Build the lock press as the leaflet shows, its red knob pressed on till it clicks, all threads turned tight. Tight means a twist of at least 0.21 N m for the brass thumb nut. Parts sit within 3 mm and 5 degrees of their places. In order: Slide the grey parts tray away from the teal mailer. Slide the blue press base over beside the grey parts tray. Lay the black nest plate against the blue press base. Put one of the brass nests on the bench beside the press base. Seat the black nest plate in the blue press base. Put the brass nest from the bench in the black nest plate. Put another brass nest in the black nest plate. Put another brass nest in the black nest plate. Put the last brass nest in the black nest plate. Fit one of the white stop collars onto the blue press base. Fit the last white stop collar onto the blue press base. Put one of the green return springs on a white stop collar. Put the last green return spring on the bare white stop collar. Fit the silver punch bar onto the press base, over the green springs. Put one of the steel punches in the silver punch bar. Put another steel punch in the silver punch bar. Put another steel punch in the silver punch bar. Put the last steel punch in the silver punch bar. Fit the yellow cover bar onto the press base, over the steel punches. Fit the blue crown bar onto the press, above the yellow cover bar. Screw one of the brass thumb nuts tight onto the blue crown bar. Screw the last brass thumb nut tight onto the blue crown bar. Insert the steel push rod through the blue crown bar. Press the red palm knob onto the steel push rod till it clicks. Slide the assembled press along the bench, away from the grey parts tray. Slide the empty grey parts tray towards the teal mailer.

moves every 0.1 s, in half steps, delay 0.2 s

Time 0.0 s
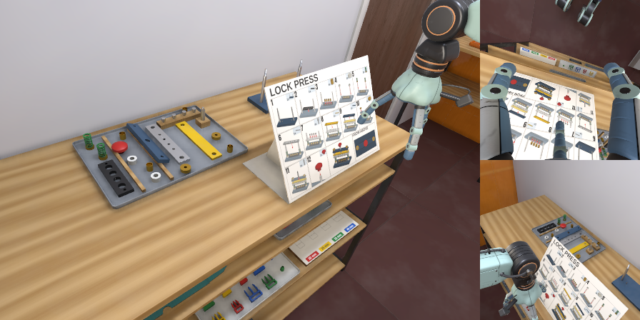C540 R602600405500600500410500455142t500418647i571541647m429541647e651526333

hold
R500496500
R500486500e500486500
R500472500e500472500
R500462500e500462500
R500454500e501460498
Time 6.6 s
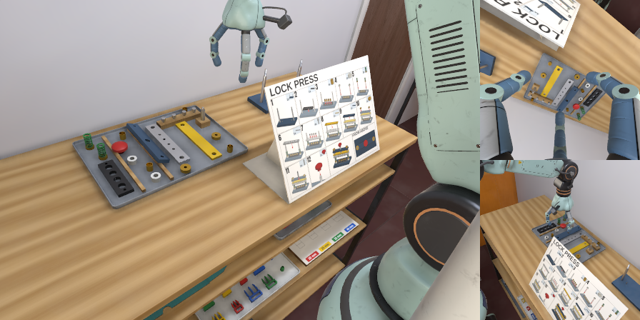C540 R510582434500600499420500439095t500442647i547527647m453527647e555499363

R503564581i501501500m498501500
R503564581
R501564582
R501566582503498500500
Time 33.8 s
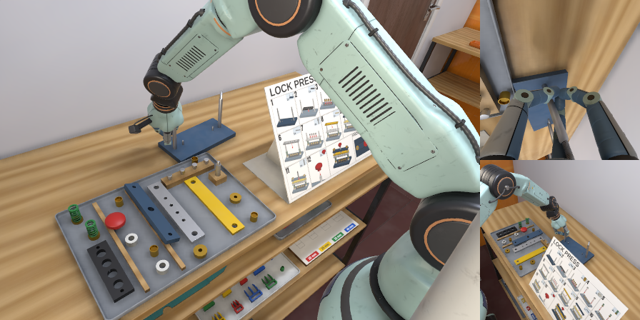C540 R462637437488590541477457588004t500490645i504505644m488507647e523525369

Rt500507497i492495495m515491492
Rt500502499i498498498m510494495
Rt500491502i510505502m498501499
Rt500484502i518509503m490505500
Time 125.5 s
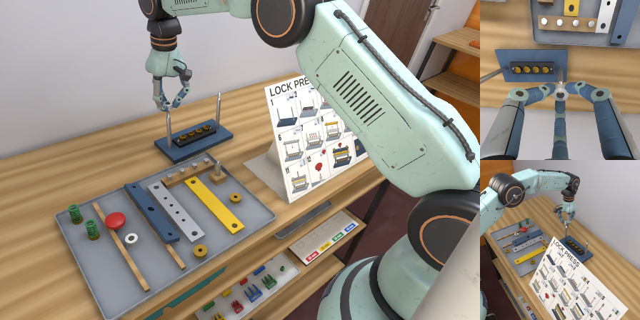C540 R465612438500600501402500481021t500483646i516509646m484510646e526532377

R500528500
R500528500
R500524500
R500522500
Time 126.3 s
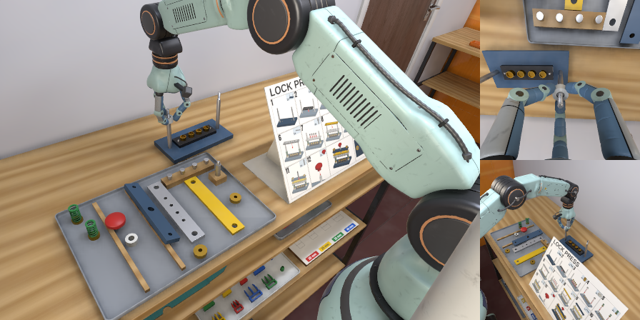C540 R465625438500600501402500481021t500483646i516509646m483510646e524536379

R500562500
R500546500
R500526500
hold
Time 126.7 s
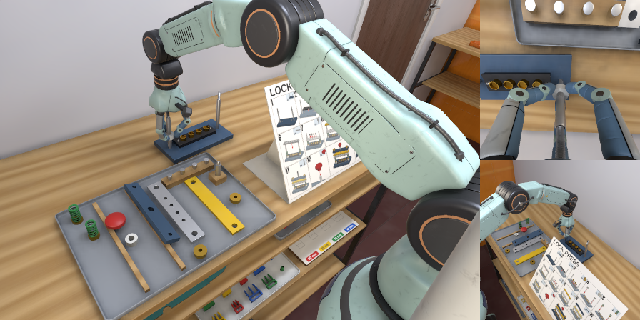C540 R465638438500600501402500481021t500483646i516509646m484510646e523542381

hold
Rt500503499i496498499m504498499
Rt500501500i499499500m501499500
Rt500499500i501501500m499500500
Rt500497500i503502500m497501500
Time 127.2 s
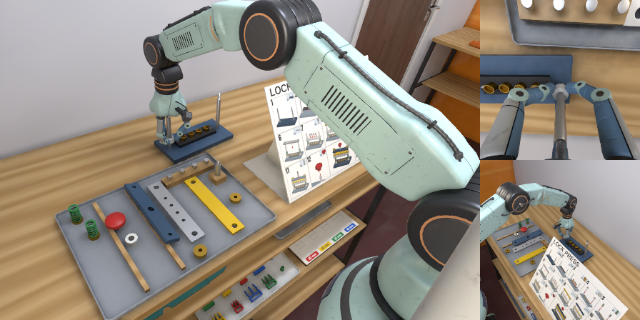C540 R465639438500600501402500481022t500483647i516509646m483510646e522542381

Rt500496500i504502500m497502500
Ri503501500
Rt500497500i501501500m499501500
Rt500498500
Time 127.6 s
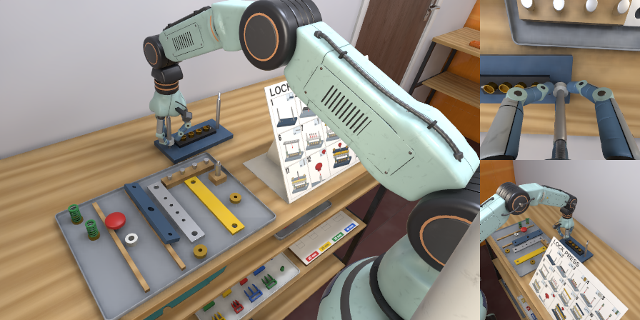C540 R465639438500600501402500481028t500479647i520511647m480511646e522542381

R500498500t500498500i500501500
R500482500
R500460500i501500500m499500500
R500430500
R500410500t500498500i502501500m498501500
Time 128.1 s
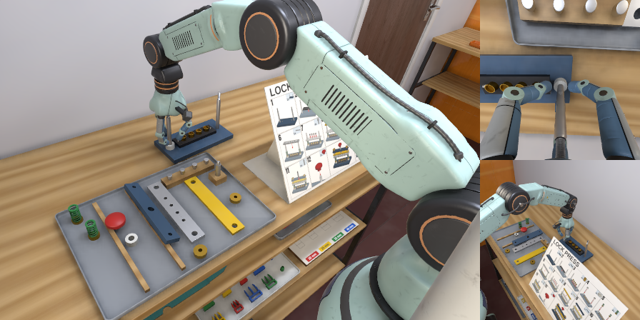C540 R465637438500600501402500481031t500476647i520512647m480512646e523540380

R500398497
R498396493
R498404482500496500500
R498426463499492499500
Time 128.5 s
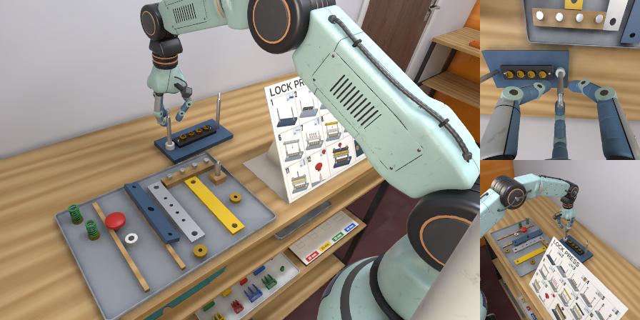C540 R465617438500600501402500481035t500474647i522513647m478513646e526531377

R494456441499488499500
R490486424499486499500
R491516414499484499500
R491536408500482500500
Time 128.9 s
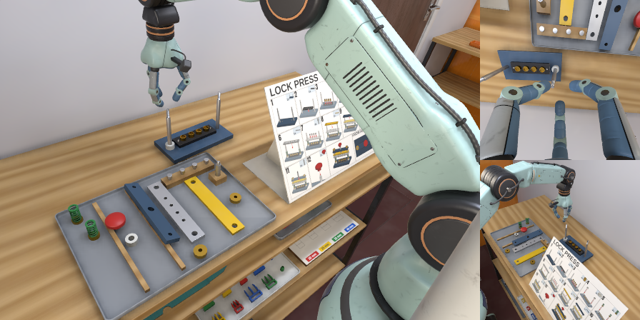C540 R464603428500600501403500474036t500474647i522513647m478513646e528520369

R491546403500482500500
R491548403499482499500
R491548406499482499500
R491548406499482501500
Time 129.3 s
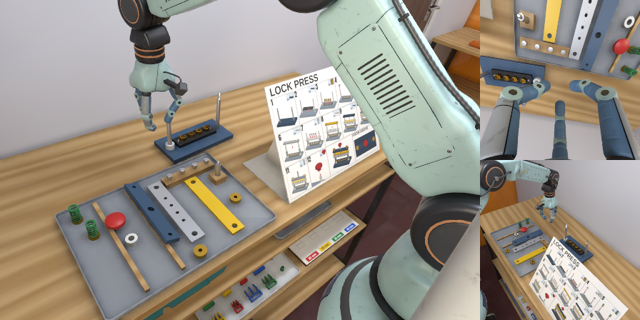C540 R462610410500600501407501463036t500474647i522513647m478513646e528514362

R491550403499482501500
R489548407499484499500
R489550407499482499500
R491550406497482500500
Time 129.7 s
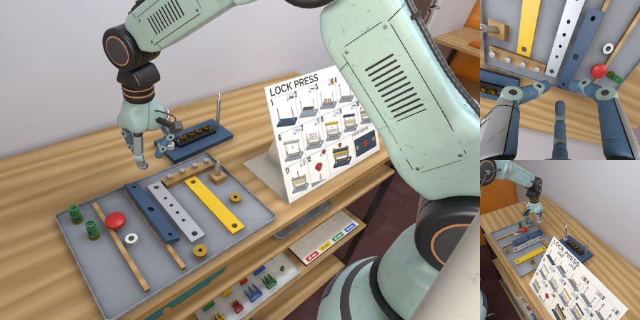C540 R460622387500600501414501449036t500474647i522513647m478513646e525512352

R492546410499484501500
R491544414499484501500
R492534434500486500500
R496524453499492499500
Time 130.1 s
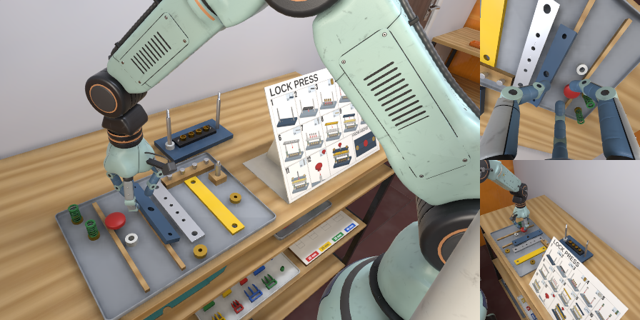C540 R458632366500600501421500439036t500474647i522513647m478513646e520513345

R497512476497496500500
hold
R500500500
hold
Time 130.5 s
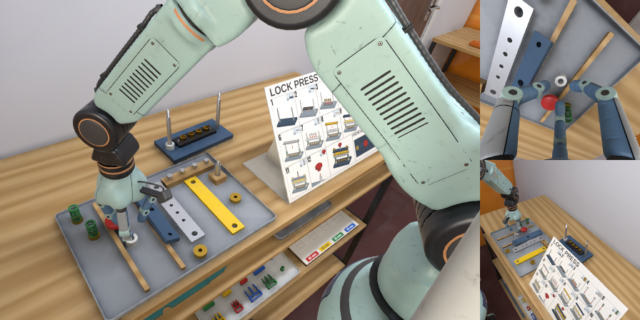C540 R457637358500600500425500434036t500474647i522513647m478513646e518514342

hold
R501514501t500501500i499499500m501499500
R501530501501500501500
R500542500
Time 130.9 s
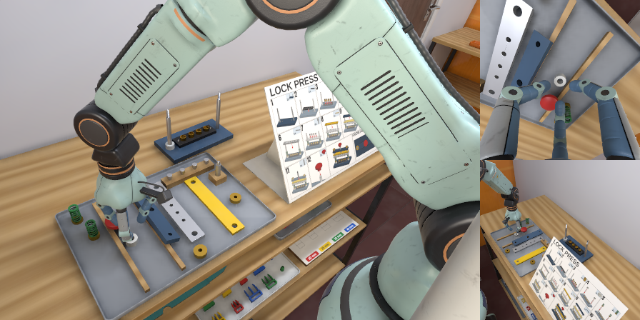C540 R457638358500600500425500434035t500474647i522513647m478513646e518514343

R500544500
R500536500
R500526500
hold
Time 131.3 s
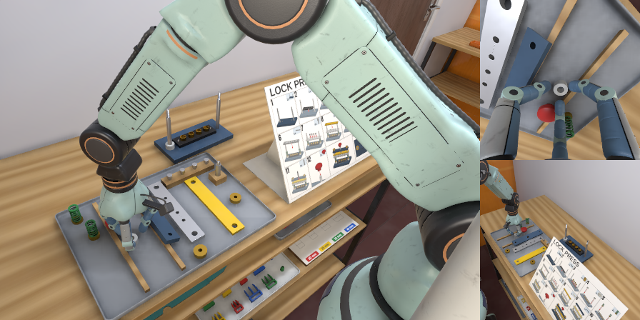C540 R457647358500600500425500434033t500475647i521512647m479512646e514519344

hold
R500500500
Rt500506500i496498500m504498500
hold
Rt500506500i495498500m504498500
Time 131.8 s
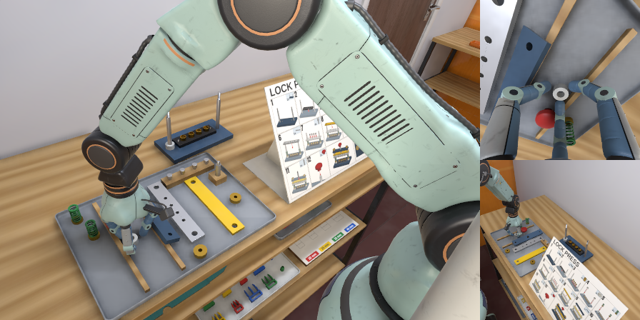C540 R457648358500600500425500434033t500475647i521512647m479512646e513520344

Rt500506500i495498500m504498500
Rt500506500i496497500m504498500
Rt500502499i498498499m502499499
Rt500504497i494496496m506496496
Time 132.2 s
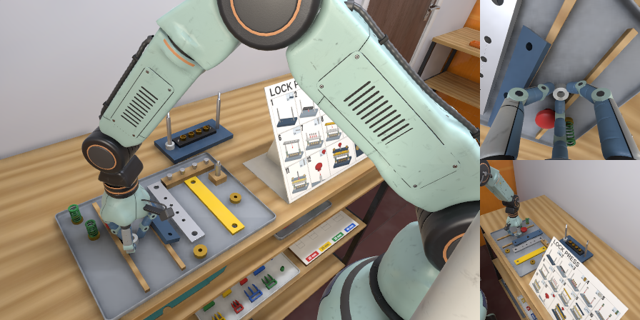C540 R457648358500600500425500434022t500482647i517510647m483510647e513520344

hold
Rm505497498
Ri495497498
hold
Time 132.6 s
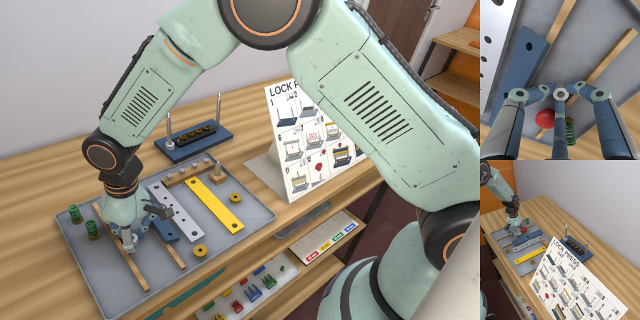C540 R457648358500600500425500434021t500483647i516509646m483509646e513520344

hold
R500482500
R502462504
R508444518500502500500
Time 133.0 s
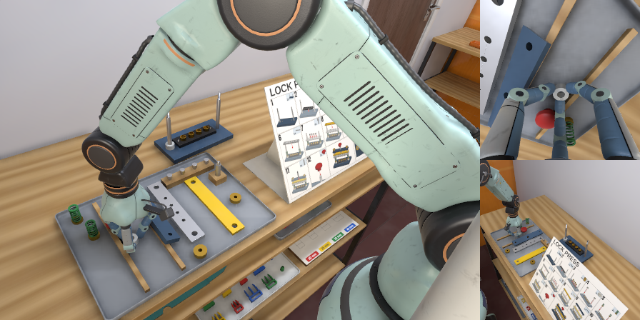C540 R457648358500600500425500434021t500483646i516510646m483510646e514519344

R515436535500506500500
R523442558499508499500
R530456578499510499500
R533466592501512499500
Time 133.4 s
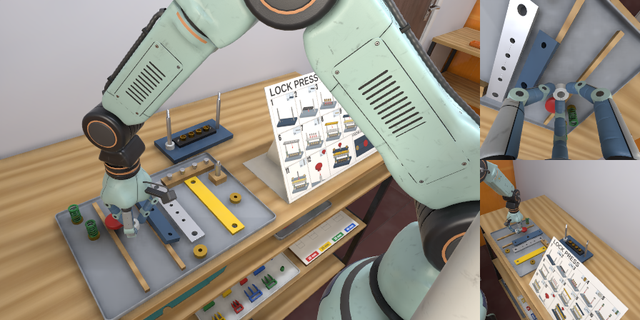C540 R459636363499600500423500436021t500483646i516510646m483510646e521512346

R535470593501514499500
R535474593500514500500
R535474593500512500500
R535474593501512499500
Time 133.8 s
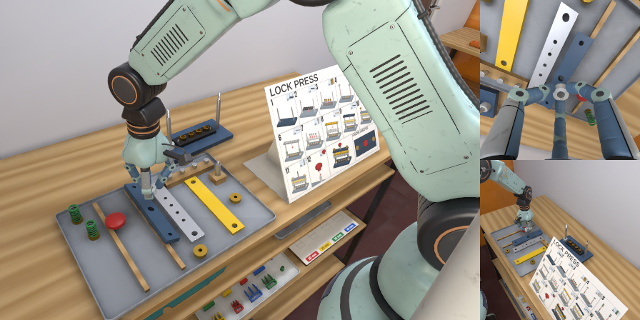C540 R466628383500600500417500444021t500483646i516510646m483510646e528510353

R534474590501512499500
R535474593501514499500
R535474593501514499500
R535474593501512499500
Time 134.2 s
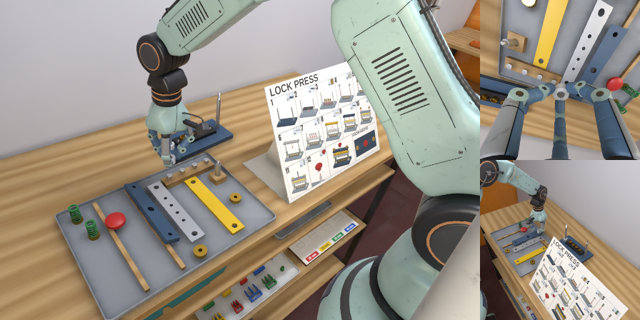C540 R474622403500600500412500452021t500483646i516510646m483510646e533510361

R535474593500512500500
R533476592500512500500
R533476592501512499500
R534476590501514499500
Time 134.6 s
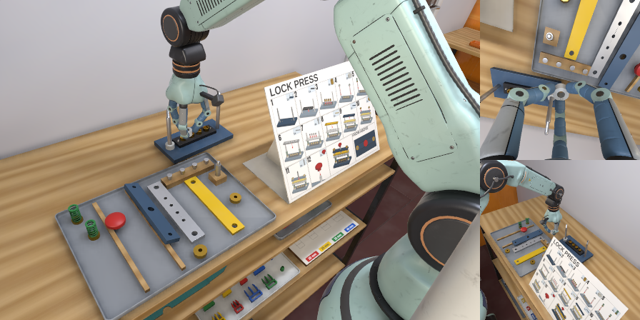C540 R482616424500600499408500461021t500483646i516510646m483510646e537514370

R535474593501514499500
R535474593501512499500
R534476590501512501500
R533476589501512501500
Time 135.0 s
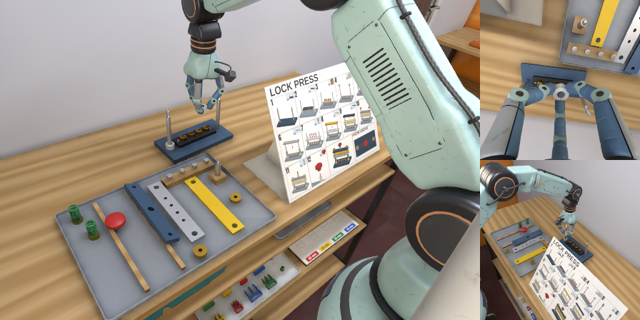C540 R490611444501600500405501470021t500483646i516510646m483510646e539521380

R531480582501512499500
R525492565501510499500
R515508543
R507522522
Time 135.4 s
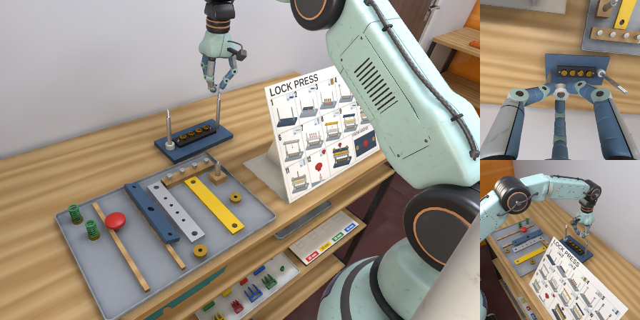C540 R497606463501600500402501479021t500483646i516510646m483510646e541532390

R500532508500502500500
R499522501
R500508500i494498498m506497498
hold
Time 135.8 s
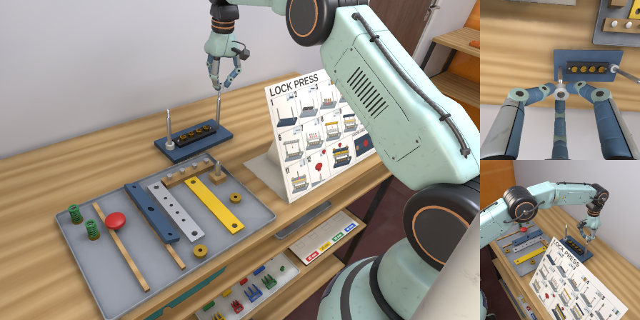C540 R499611467501600499402501481021t500483646i516510646m483510646e541537392

hold
hold
R500502500503500503500
R501504501
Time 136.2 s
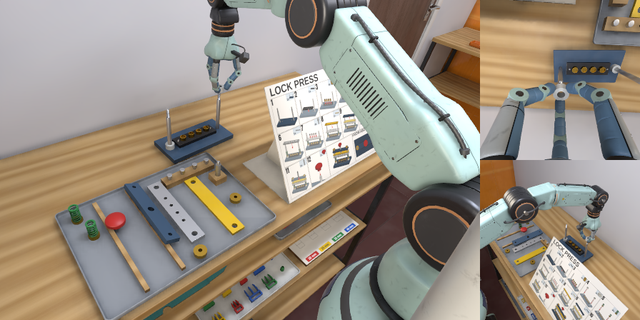C540 R499611467501600500402501481021t500483646i516510647m483510647e541537392

R501506501503500503500
R500514503
R500520500
R500528500
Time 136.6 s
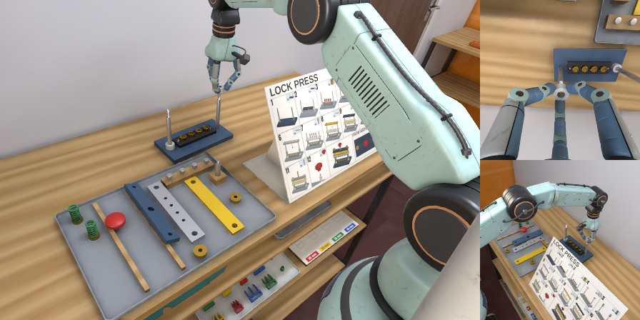C540 R499612467499600502402500481021t500483646i516510647m483510647e542535392

R500528500
R500524500
R500520500t500503499i494496498m507498497
R500520500
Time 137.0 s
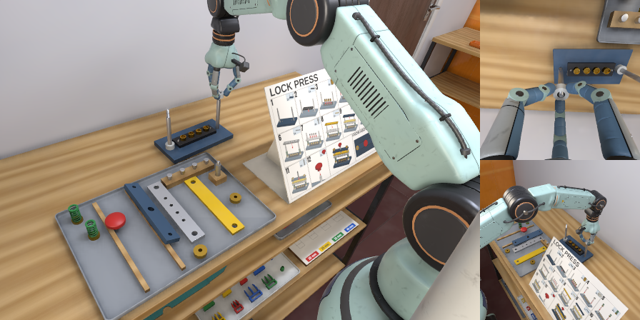C540 R499618467499600502402500481021t500483646i516510647m483510647e541536392

R500532500
R500546500
R500562500
R500570500
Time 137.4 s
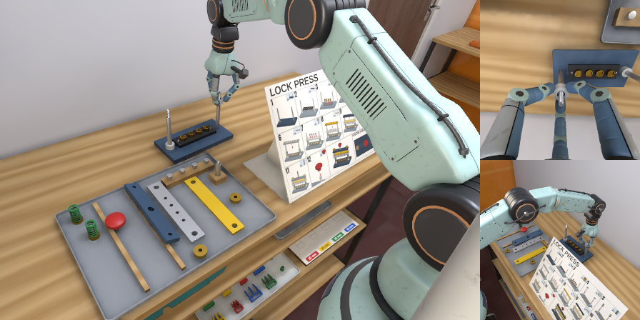C540 R499624467499600502402500481021t500483647i517509647m484510646e541539393

R500560500i493498497m505497497
R500542500
R500524500
hold
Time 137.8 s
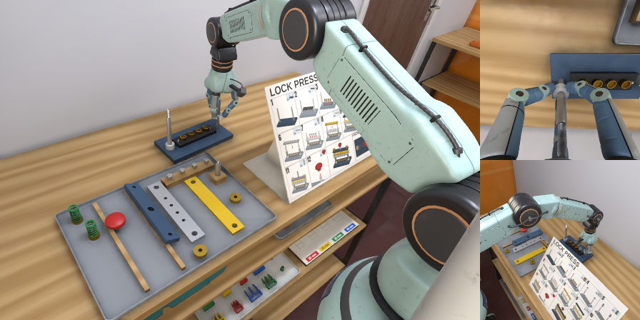C540 R499637467499600502402500481021t500483647i516510647m484510646e540545395

hold
Rt500503499i496498498m504498498
Rt500501499i499499499m502499499
Rt500499500i501501500m499501500
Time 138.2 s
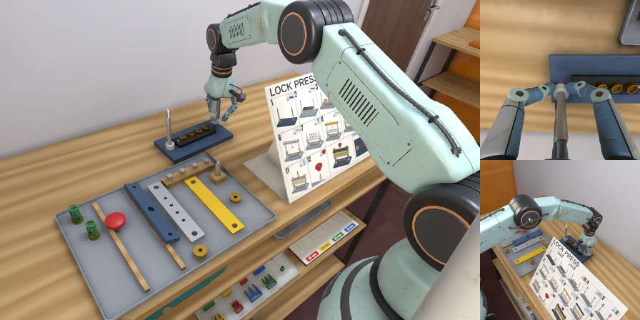C540 R499639467499600502402500481021t500483647i516510647m484510646e540545395

Rt500497500i503502500m497502500
Rt500495500i504502500m496502500
Ri503502500
Rt500497500i502501500m499500500
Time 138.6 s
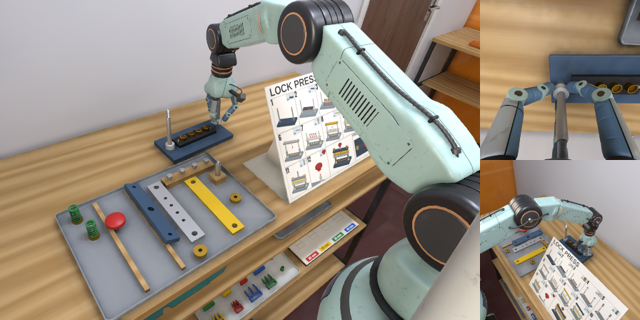C540 R499639467499600502402500481027t500479647i519511647m481511646e540545395

Rt500498500
R500498500
R500480500m500500501
R500458500t500501500i499499500
R501430499t500504499i494496498m504498499
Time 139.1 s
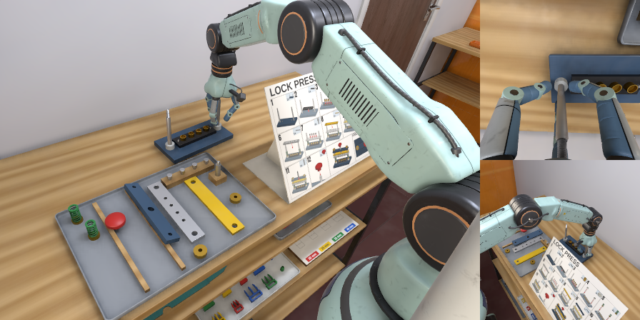C540 R499638467499600502402500481032t500476647i521512647m480512646e540544395

R501408499t500501500i499499500m501500500
R499398499
R495396493
R485404481
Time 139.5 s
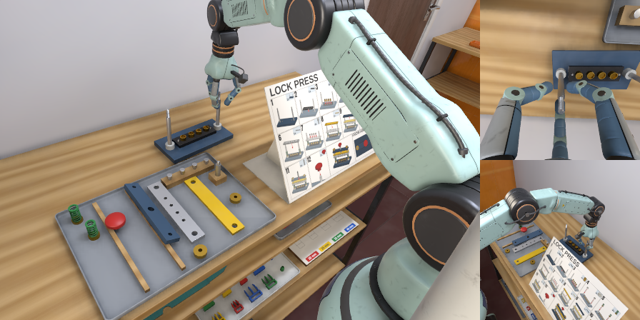C540 R499619467499600502402499481028t500478646i519511646m481511646e541536392

R474420466
R459448447
R447476433
R439504424
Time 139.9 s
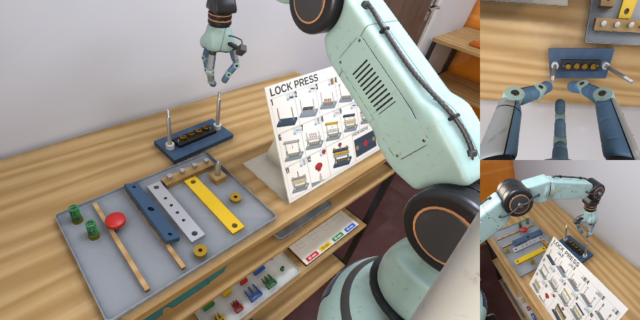C540 R493602460499600502402499481029t500477646i519511647m481511647e540527386

R438522420
R436532416
R436534418
R438532420
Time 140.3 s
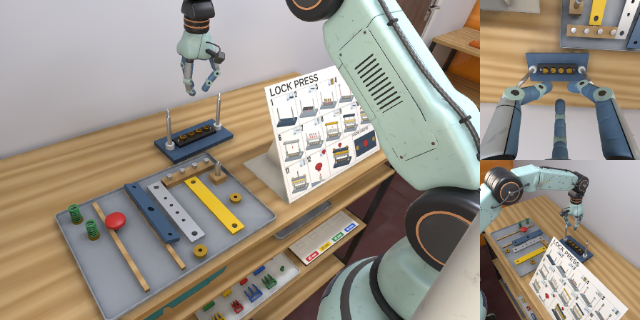C540 R479605442499600502402500481029t500477646i519511647m481511647e535521377

R436534418497500500500
R436534418
R435534417
R436534416
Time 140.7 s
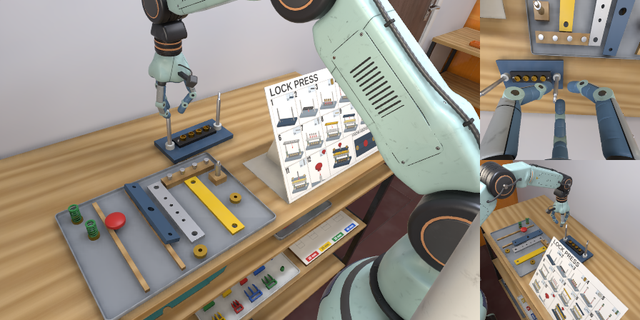C540 R465613425500600501402500481029t500477646i519511647m481511647e528521370

R436534418
R436534418
R436534418
R438532420
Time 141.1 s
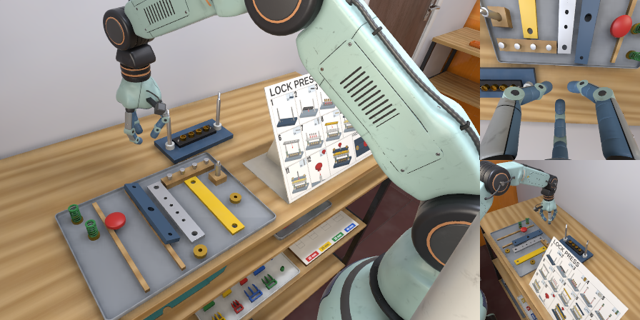C540 R451620407500600501402500481029t500477646i519511647m481511647e520524362

R436534418
R436534418
R436534418499500499500
R438532420
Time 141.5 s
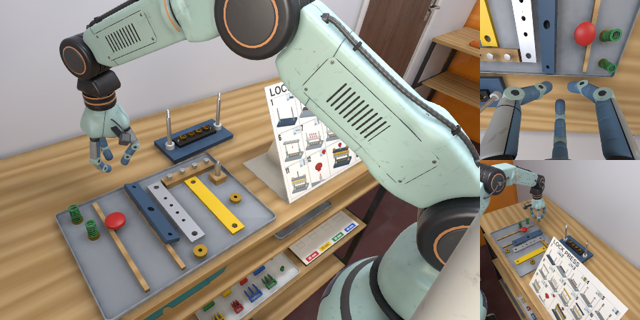C540 R437627389500600501402500481029t500477646i519511647m481511647e511530355

R442532427
R455524443
R470516459
R486508479
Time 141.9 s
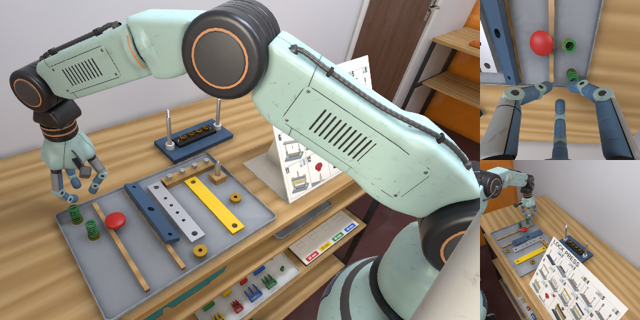C540 R425634373501600501402501481029t500477646i519511647m481511647e503540348

R495504493499500501500
hold
hold
hold
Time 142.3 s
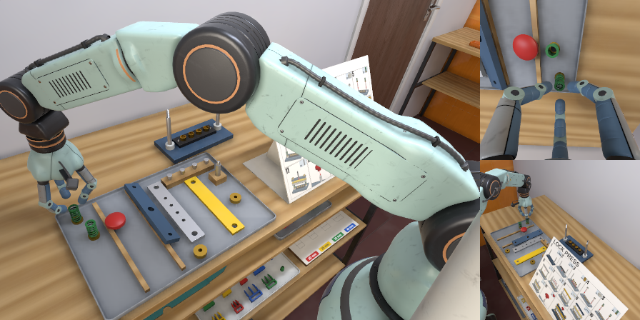C540 R423635370500600500402500481029t500477646i519511647m481511647e501542347

R500512500
R499528501499498501500
R500542503
R501544501
R500536500
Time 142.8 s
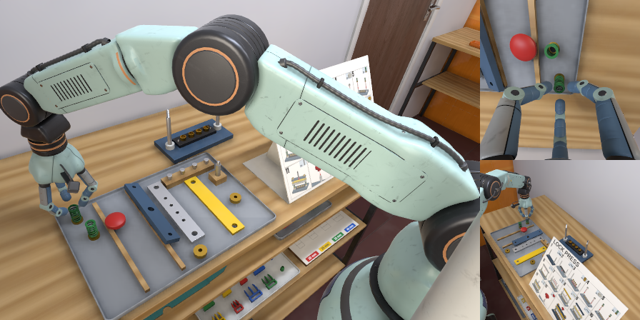C540 R423639370500600500402500480029t500477646i519511647m481511647e501544347

R500526500
R500512500
R500504500
hold
